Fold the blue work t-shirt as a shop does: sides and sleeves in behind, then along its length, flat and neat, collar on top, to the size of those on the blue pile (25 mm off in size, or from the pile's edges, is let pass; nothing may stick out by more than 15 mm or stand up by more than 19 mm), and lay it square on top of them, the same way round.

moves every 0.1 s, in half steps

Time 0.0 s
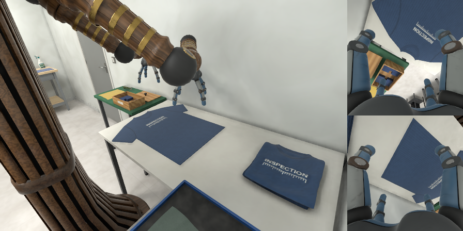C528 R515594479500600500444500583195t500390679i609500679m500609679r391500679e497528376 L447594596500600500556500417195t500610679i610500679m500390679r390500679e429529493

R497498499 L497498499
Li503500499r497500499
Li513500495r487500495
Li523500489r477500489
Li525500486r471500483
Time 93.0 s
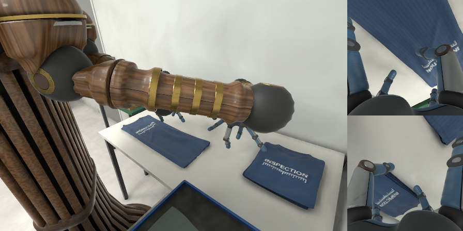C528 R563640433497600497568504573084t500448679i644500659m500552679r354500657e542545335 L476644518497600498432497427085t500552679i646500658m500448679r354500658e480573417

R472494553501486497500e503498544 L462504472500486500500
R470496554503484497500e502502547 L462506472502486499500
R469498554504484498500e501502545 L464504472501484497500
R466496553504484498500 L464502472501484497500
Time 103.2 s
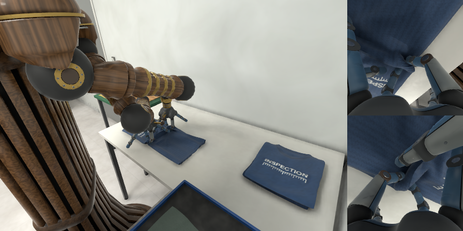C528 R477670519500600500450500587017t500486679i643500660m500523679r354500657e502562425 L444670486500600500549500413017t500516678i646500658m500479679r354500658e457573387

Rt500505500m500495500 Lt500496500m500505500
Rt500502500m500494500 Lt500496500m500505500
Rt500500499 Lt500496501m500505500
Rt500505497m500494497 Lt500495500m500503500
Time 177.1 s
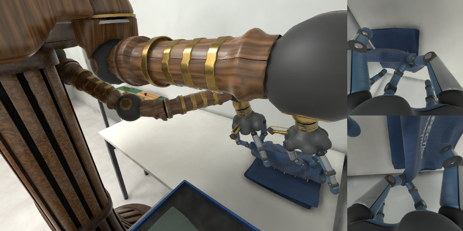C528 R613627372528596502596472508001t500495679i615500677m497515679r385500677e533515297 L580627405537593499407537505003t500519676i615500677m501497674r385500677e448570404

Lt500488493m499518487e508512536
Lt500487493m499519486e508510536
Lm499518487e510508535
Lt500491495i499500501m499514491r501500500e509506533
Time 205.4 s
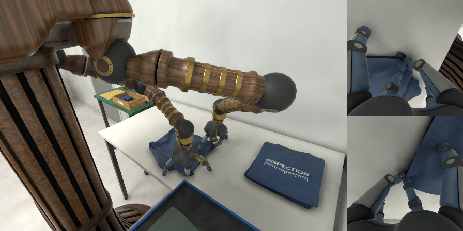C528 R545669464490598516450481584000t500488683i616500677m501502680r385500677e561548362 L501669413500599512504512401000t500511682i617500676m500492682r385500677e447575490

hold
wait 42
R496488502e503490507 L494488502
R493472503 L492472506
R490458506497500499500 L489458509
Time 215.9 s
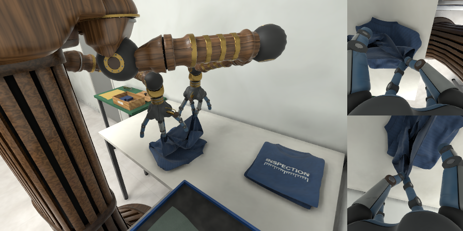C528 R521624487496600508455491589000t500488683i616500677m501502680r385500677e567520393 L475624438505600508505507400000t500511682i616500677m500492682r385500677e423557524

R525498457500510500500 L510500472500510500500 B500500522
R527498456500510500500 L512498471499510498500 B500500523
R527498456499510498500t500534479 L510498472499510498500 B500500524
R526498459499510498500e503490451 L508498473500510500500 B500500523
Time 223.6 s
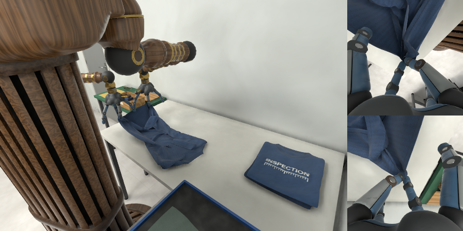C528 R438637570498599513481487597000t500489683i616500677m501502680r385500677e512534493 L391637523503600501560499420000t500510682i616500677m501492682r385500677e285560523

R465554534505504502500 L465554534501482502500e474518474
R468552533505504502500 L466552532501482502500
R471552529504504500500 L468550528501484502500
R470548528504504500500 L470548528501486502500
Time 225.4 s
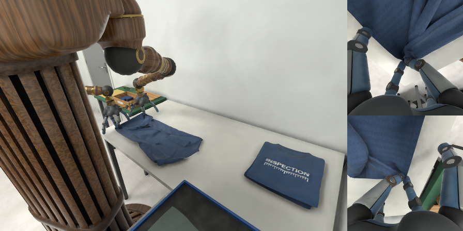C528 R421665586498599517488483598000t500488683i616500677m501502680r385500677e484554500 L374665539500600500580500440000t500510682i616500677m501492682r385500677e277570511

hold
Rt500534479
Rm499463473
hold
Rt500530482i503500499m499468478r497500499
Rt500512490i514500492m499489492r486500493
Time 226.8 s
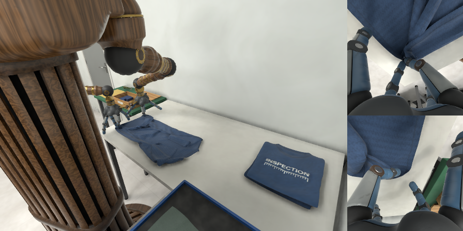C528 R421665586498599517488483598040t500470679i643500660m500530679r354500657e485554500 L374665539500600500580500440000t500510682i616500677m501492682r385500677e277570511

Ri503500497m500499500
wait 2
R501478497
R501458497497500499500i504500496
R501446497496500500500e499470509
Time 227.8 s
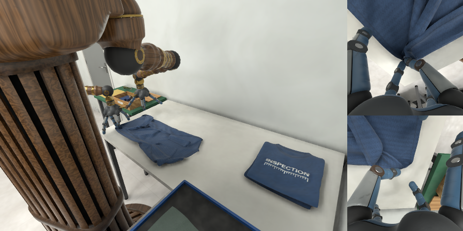C528 R426649581499599511492489599040t500470679i643500660m500530679r354500657e491545500 L374665539500600500580500440000t500510682i616500677m501492682r385500677e277570511

R561472440490518502500e566480481
R561486440489522500500
R557496444489524500500
R548504449491526499500
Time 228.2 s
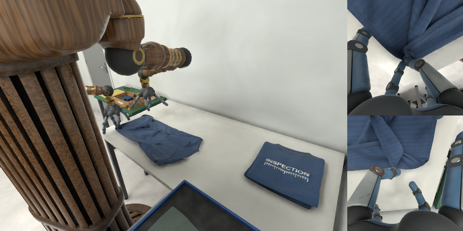C528 R438646569500600505509495599040t500470679i643500660m500530679r354500657e506542495 L375665539500600500580500440000t500510682i616500677m501492682r385500677e277571511

R545508451491526499500e534506482
R537510459492522501500e528504484
R531508470494518500500
R518506482497512499500
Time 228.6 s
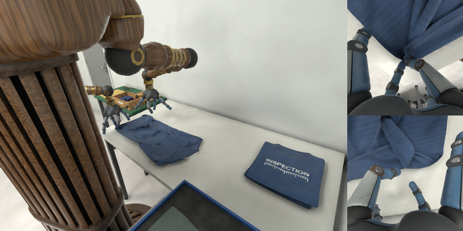C528 R445649561500600501525500597040t500470679i643500660m500530679r354500657e514543490 L375665539500600500580500440000t500510682i616500677m501492682r385500677e277571511

hold
hold
hold
R496502502496508502500
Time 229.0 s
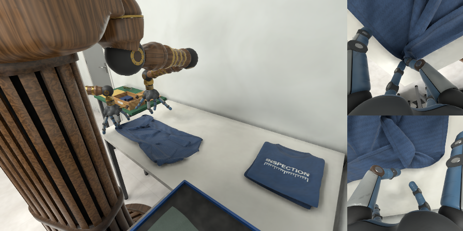C528 R445649561500600500527500596040t500470679i643500660m500530679r354500657e515543490 L374665539500600500580500440000t500510682i616500677m501492682r385500677e277571511

R492508508495518504500
R488512512493524505500
R486516512493528505500
R485518511493530505500
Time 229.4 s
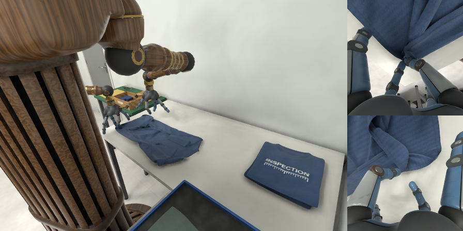C528 R442652564496600495545506589040t500470679i643500660m500530679r354500657e510547492 L375665539500600500580500440000t500510682i616500677m501492682r385500677e277571511

R487520510492532506500e469522509
R490522508492534506500
R492522506493532505500
R492526501495522504500
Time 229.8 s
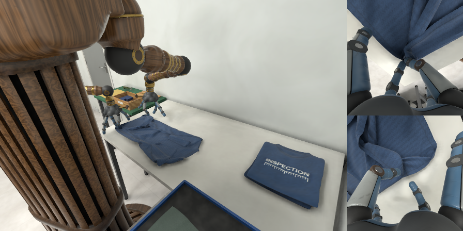C528 R440658566491599490564514575040t500470679i643500660m500530679r354500657e505552493 L374665539500600500580500440000t500510682i616500677m501492682r385500677e277570511

R494526502498512501500
R496524500500508500500
R497522497500506500500
R498520496500504500500
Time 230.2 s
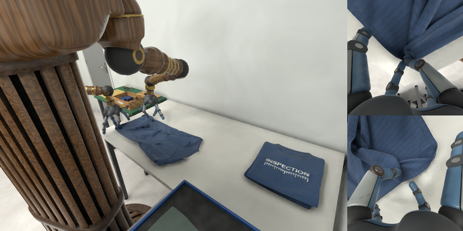C528 R438663566490599489569515571040t500470679i643500660m500530679r354500657e502557493 L374665539500600500580500440000t500510682i616500677m501492682r385500677e277570511

R498516496500504500500
R498508496
R501502497
hold
hold
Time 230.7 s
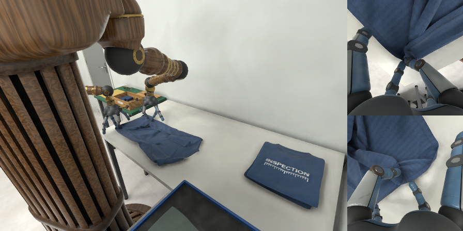C528 R438665566490599489570515570040t500470679i643500660m500530679r354500657e501558492 L374665539500600500580500440000t500510682i616500677m501492682r385500677e277570511

hold
Rt500501500i503500498m500498500
Rt500505500m500495500
Rm500495500
Rt500505500m500494500
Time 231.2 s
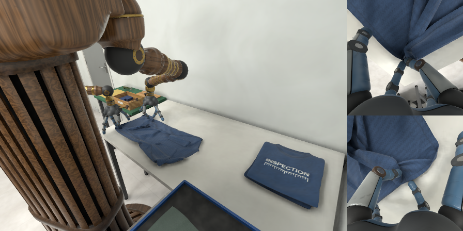C528 R438665566490599489570515570032t500474679i645500658m500526679r354500657e501558492 L374665539500600500580500440000t500510682i616500677m501492682r385500677e277570511

Rt500505500m500494500
Rt500505500m500494500
Rt500505500m500494499
Rt500505500m500494499
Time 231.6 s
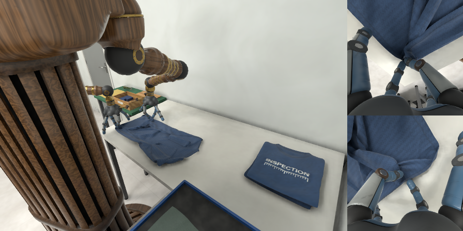C528 R438665566490599489570515570019t500480679i646500657m500519679r354500657e501558492 L374665539500600500580500440000t500510682i616500677m501492682r385500677e277570511

Rt500505500m500494500
Rt500505500m500495500
Rt500505500m500495500
Rt500505500m500494500
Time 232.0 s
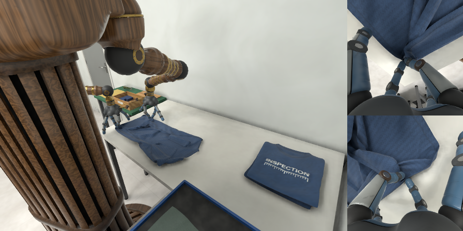C528 R438665566490599489570515570007t500486679i646500657m500513679r354500657e501558492 L374665539500600500580500440000t500510682i616500677m501492682r385500677e277570511

Rt500505500m500495500
Rt500505500m500494500
Rt500505500m500493501
Rt500506500m500493501
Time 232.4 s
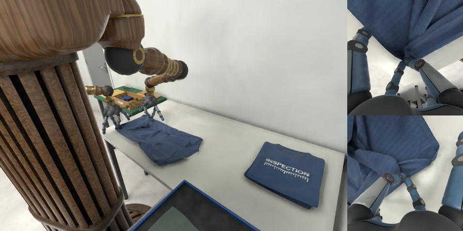C528 R438665566490599489570515570000t500491680i646500657m500508681r354500657e501558492 L374665539500600500580500440000t500510682i616500677m501492682r385500677e277570511

Rt500507500m500493499
Rt500508499m500493497
Rt500514491i496500504m500478488r503500502
Rt500522484i492500506m500465478r506500506
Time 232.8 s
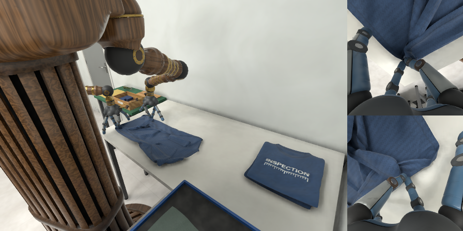C528 R438665566490599489570515570000t500494681i645500659m500507682r356500659e501558492 L374665539500600500580500440000t500510682i616500677m501492682r385500677e277570511

Rt500526480m500457471r507500506
Ri492500506r508500506
Rt500526482i492500506r508500506
Ri492500505r508500506
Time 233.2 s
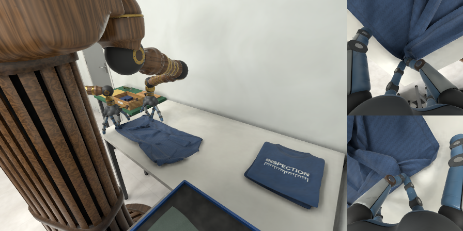C528 R438665566490599489570515570000t500493680i634500667m500505682r365500666e501558492 L374665539500600500580500440000t500510682i616500677m501492682r385500677e277570511

Ri492500505r508500505
Ri492500505r508500505
Ri492500505r508500505
Ri492500505r508500505
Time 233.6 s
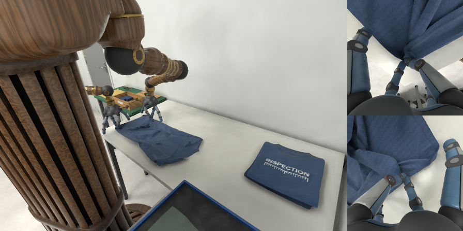C528 R438665566490599489570515570000t500493680i625500673m500505682r374500672e501558492 L374665539500600500580500440000t500510682i616500677m501492682r385500677e277570511

Ri491500504r509500505
Ri493500503r506500503
Ri495500502
Rr503500501
Rr503500501
Ri499500501r503500501
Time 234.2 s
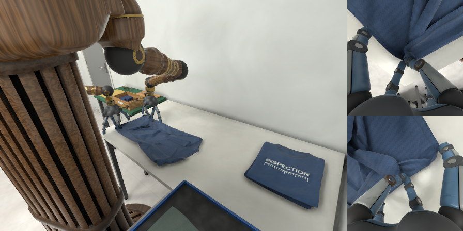C528 R438665566490599489570515570000t500493680i616500677m500505682r384500677e501558492 L374665539500600500580500440000t500510682i616500677m501492682r385500677e277570511

hold
hold
R500488500502498499500
R498474501504496498500e499482509
R498464505505496496500e499474509
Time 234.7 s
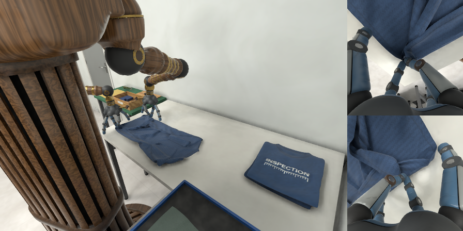C528 R438662567491599491569513572000t500493680i616500677m500505682r384500677e502556493 L375665539500600500580500440000t500510682i616500677m501492682r385500677e277571511

R499460509507494495500e498474510
R496458512508490494500e494472511
R498458516510488494500e493470514
R497458523510486494500t500502498i510500495m500500497r490500495
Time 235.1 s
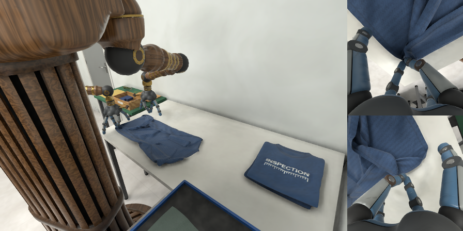C528 R437654570495600496564506576000t500493680i616500677m500505682r384500677e502549495 L374665539500600500580500440000t500510682i616500677m501492682r385500677e277570511

R496460528510484494500i518500490r482500490 L501498497
R495464530510484494500t500501498i522500487m500501497r478500487
R498468531510484494500t500506496i514500491m500492493r486500491
R500472530508486494500i496500502r505500503
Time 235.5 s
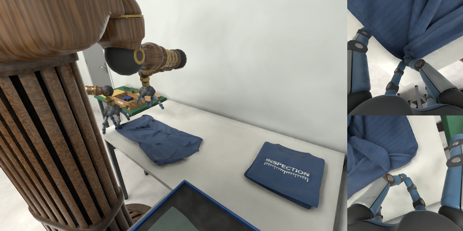C528 R437646578501600504553496585000t500493679i637500665m500509680r364500665e500544498 L374665539500600500580500440000t500510682i616500677m501492682r385500677e277571511

R501478528507490497500t500503498i495500503m500493496r508500505
R499488518506494498500i495500503r506500504
R500494504r499500500
Rr498500499
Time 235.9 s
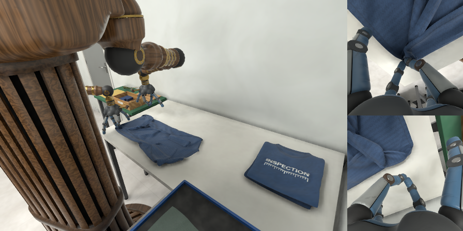C528 R437644582502600507550493586000t500493678i630500669m500509680r370500670e498542499 L375665539500600500580500440000t500510682i616500677m501492682r385500677e277571511

Ri501500500m500494496
R501498497
Rt500502498r499500499
R500500494t500501499i500500499m500495497
R500506485498502501500t500495500i505500496m500502498r494500496
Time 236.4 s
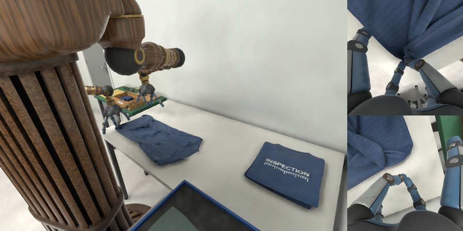C528 R437644582502600507550493586000t500493678i632500669m500509680r369500669e498542499 L375665539500600500580500440000t500510682i616500677m501492682r385500677e277571511

R503514477498504501500t500485502i511500491m500512500r488500492
R503520471496506502500t500484501i513500490m500517500r487500490e503508497
R502524469496506502500t500486500i510500492m500515501r490500492
R500526470496508502500
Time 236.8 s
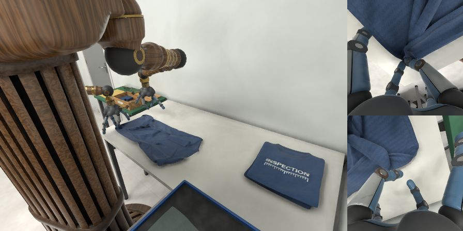C528 R437648576502600504553495584025t500477679i643500660m500522679r356500660e500544497 L375665539500600500580500440000t500510682i616500677m501492682r385500677e277571511

R501530471496508502500t500498500i503500498m500503500
R501534476494508502500
R500536480494508502500
R501536487496506502500m500499500
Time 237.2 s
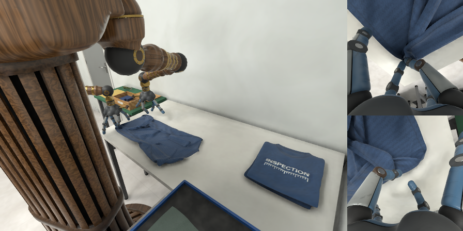C528 R437656571501600501559499581030t500475679i647500657m500525679r354500658e500549496 L375665539500600500580500440000t500510682i616500677m501492682r385500677e277571511

R502536490
R501534493t500501500e485518500
R502532495m500499500
R503528497
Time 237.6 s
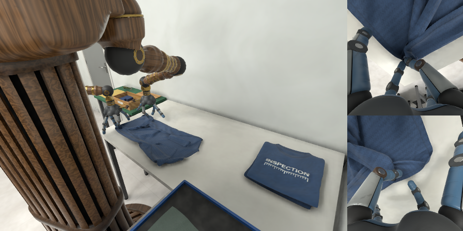C528 R437664570500600500560500580029t500476679i646500657m500524679r354500658e498553495 L374665539500600500580500440000t500510682i616500677m501492682r385500677e277570511

R500522496
R500510496
hold
hold
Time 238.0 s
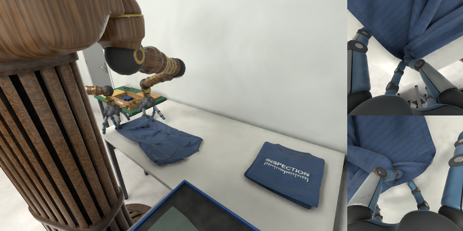C528 R437667570500600500560500580028t500476679i646500657m500524679r354500658e497556495 L375665539500600500580500440000t500510682i616500677m501492682r385500677e277570511

hold
Rt500505500m500495500
R501498497500502500500
Rt500505500m500495500
Rt500505500m500495500
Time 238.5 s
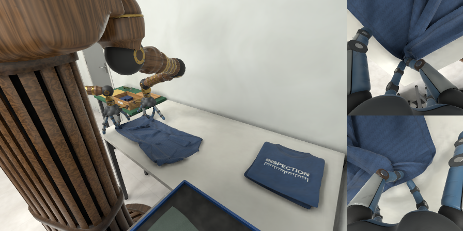C528 R437667570500600500560500580019t500481679i646500657m500520679r354500658e497556495 L375665539500600500580500440000t500510682i616500677m501492682r385500677e277570511

Rt500505500m500495500
Rt500505500m500495500
Rt500505500m500494500
Rt500505500m500494500
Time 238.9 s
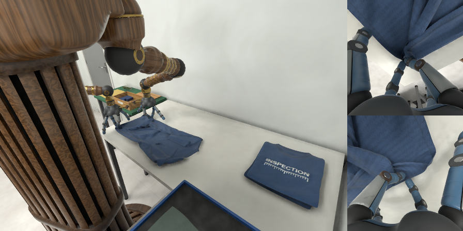C528 R437667570500600500560500580006t500488679i646500657m500513679r354500658e497556495 L375665539500600500580500440000t500510682i616500677m501492682r385500677e277570511

Rt500505500m500494500
Rt500505500m500494500
Rt500505500m500493501
Rt500507500m500492500
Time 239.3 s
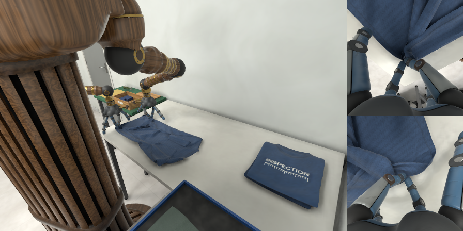C528 R437667570500600500560500580000t500491681i646500657m500510682r354500658e497556495 L375665539500600500580500440000t500510682i616500677m501492682r385500677e277570511

Rt500508499m500491498
Rt500514492i498500502m500477489r502500502
Rt500523484i494500505m500463478r506500505
Rt500528479i490500508m500455469r509500508
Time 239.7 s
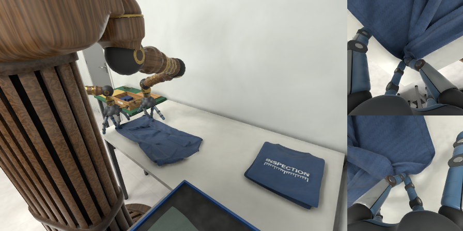C528 R437667570501600500560500580000t500493681i643500661m500509683r357500661e497556495 L375665539500600500580500440000t500510682i616500677m501492682r385500677e277570511

Rr509500507
Rt500527482i492500506m500456470r508500506
Rt500525483i492500506r508500506
Ri492500505r508500505
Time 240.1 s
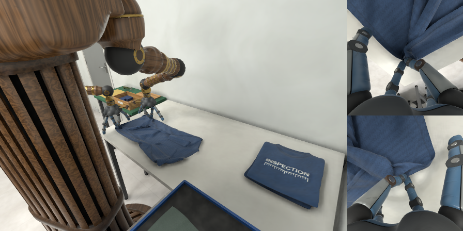C528 R437667570500600500560500580000t500494680i633500668m500508683r367500668e497556495 L374665539500600500580500440000t500510682i616500677m501492682r385500677e277570511

Ri492500505r508500505
Ri492500505
Ri492500505r507500504
R500490500502498499500 L501496497
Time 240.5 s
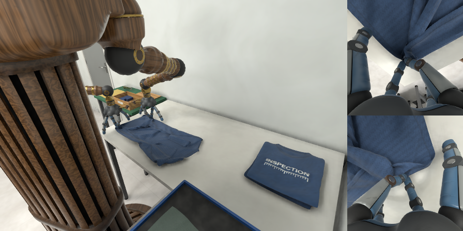C528 R437667570500600500560500580000t500494680i624500673m500508683r374500672e497556495 L375665539500600500580500440000t500510682i616500677m501492682r385500677e277570511

R500480500504496498500i497500502r505500503 L499494498
R500470500504496500500r504500502 L498490496
R498466501504494500500 L500488496
R500462504504492498500i501500499e499476509 L500486496
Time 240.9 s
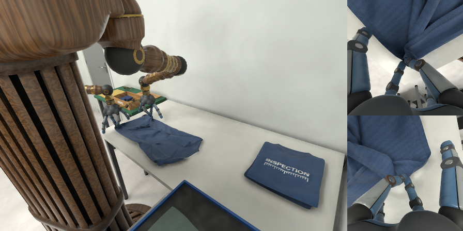C528 R436661571501600503557497582000t500494680i622500675m500508683r380500676e500553495 L374663539500600500580500440000t500510682i616500677m501492682r385500677e277570511

R499462507506492498500r502500500e499474509 L498486496
R496460510506490500500e502476506 L498486496
R495458515508484499500i498500500r502500501 L498486496
R496456521509480496500i497500501r502500501 L500484496
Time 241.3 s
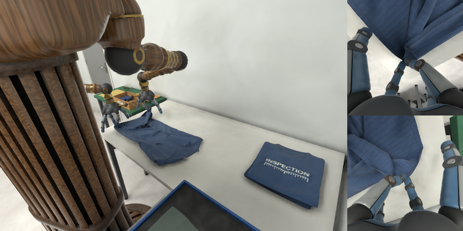C528 R435652574502600509548491587000t500494680i621500675m500508683r382500676e501546496 L374660538500600500580500440000t500510682i616500677m501492682r385500677e276569511

R494456528511478495500i496500502 L500484496
R494460533512476497500i496500502 L498484496e500490506
R496464536512476497500 L498484496e499488507
R499472539512478497500 L501482497
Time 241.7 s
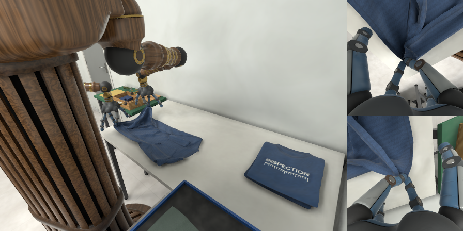C528 R434644583503598517531483593000t500494680i617500677m500508683r384500677e500541498 L373657538500600500580500440000t500510682i616500677m501492682r385500677e275567511

R500480537512478497500 L500482496
R504488535514478496500i499500500e490492506 L498484496
R507492538514478496500 L498484496
R511494537514478496500 L500484496
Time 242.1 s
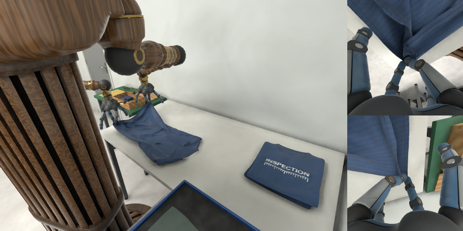C528 R435642592502597526515474595000t500494680i615500677m501508683r384500677e499539499 L373654538500600500580500440000t500510682i616500677m501492682r385500677e274565512

R513494536514478496500 L500486496
R515494535512482497500 L500486496
R514496533512484497500 L500486496
R512496530510484498500e496504500 L500488496
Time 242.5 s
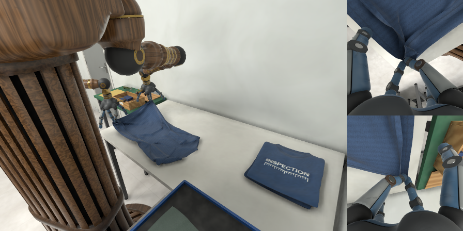C528 R438642601500594534500466594000t500494680i615500677m501508683r384500677e499540499 L373651537500600500580500440000t500510682i616500677m501492682r385500677e273564512

R513498527510486498500e496502500 L500490496
R510496518508490499500
L501496497
R504498498
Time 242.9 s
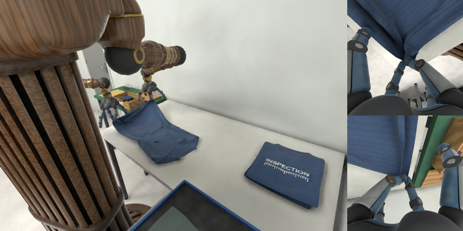C528 R439641604498593537494463593000t500494680i615500677m501508683r384500677e499540499 L373650537500600500580500440000t500510682i616500677m501492682r385500677e273563512

hold
hold
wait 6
R498506501500494500500 L496506502
R493516503499488498500 L493514503
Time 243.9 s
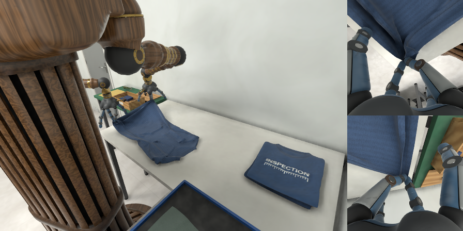C528 R439642604498593537493463592000t500494680i615500677m501508683r384500677e499540499 L372651538500600500580500440000t500510682i616500677m501492682r385500677e273564512

R490522506500484496500 L492522506
R489526509501480493500 L490524508
R489530509500478494500 L489526509e499504498
R487530510500476494500 L488528507
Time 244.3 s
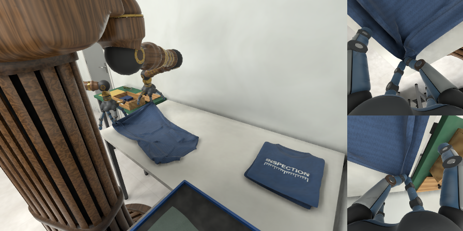C528 R437647606497593536480464591000t500494680i615500677m501508683r384500677e493545500 L370656539500600500580500440000t500510682i616500677m501492682r385500677e272565510

R487532510501476493500 L487530510500500500500
R487532510501476493500 L487530510
R489528509500478494500 L486528508
R488526507500480494500 L488524507
